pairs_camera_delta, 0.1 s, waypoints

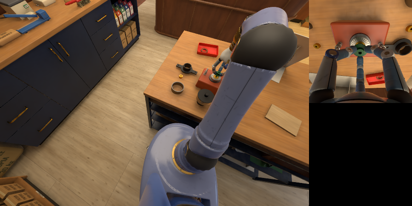R 376 -180 657, 0 47 88, -49 -77 41, 23, tips 0 -19 146, 17 10 147, -19 9 147. Base. Head 8 62. Camera 628, 0 -47 -88

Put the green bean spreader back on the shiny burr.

position x=+0 y=+3 z=+6 rotation rx=+0.0 ry=+0.0 rz=-0.1 grip=-15 thumb thumb_x=+0 thumb_y=+16 thumb_z=-8 index index_x=-20 index_y=-13 index_z=-12 middle middle_x=+20 middle_y=-11 middle_z=-11 | base forward=+0 left=+0 turn_left=+0.0 | head pan=-0.2 tilt=+0.0
